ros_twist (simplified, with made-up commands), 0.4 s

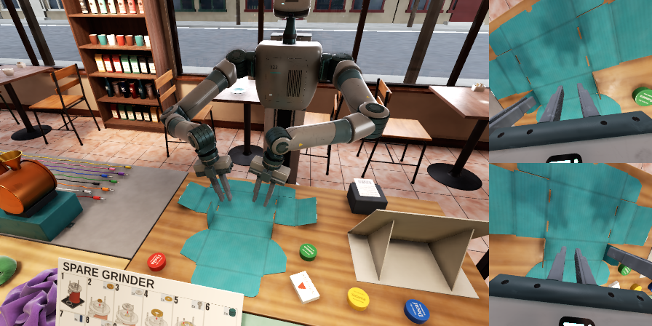R 666 -162 107, 0 27 -96, 0 96 27, 21. L 662 -30 110, 0 -19 -98, 20 96 -19, 33. Base. Camera 1375 62 756, -81 -17 -56, -20 98 -1

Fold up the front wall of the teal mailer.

right_twist: {linear: {x: -0.082, y: 0.069, z: -0.137}, angular: {x: 0.39, y: 0.01, z: -0.01}}
right_gripper: {position: 0.000}
left_twist: {linear: {x: -0.229, y: -0.005, z: -0.014}, angular: {x: 0.25, y: -0.23, z: -1.52}}
left_gripper: {position: 0.064}
cmd_vel: {linear: {x: 0.000, y: 0.000}, angular: {z: 0.000}}
